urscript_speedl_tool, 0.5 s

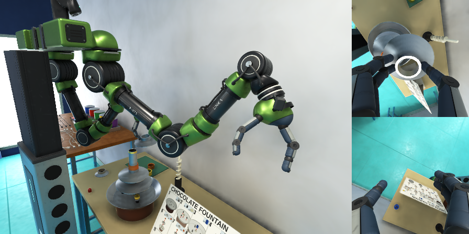R 208 217 422, -31 85 -42, -93 -19 32, 97, tips 0 -58 146, 12 56 147, -12 56 147. L -154 385 980, 12 99 5, 96 -13 26, 51, tips 0 29 148, 12 -42 146, -12 -36 148. Base. Camera 810, 1 28 96, 100 -2 0

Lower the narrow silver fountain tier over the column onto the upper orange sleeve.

speedl(in_tool([0.000, 0.000, 0.000, 0.00, 0.00, 0.00]), a=5) # right
rq_move(59) # right
set_thumb([0.000, 0.000, 0.000]) # right
set_index([0.000, 0.000, 0.000]) # right
set_middle([0.000, 0.000, 0.000]) # right
speedl(in_tool([-0.039, -0.094, 0.041, 0.19, -0.03, 0.12]), a=5) # left
rq_move(183) # left
set_thumb([0.000, 0.000, 0.000]) # left
set_index([0.000, 0.000, 0.000]) # left
set_middle([0.000, 0.000, 0.000]) # left
set_base([0.000, 0.000, 0.000])
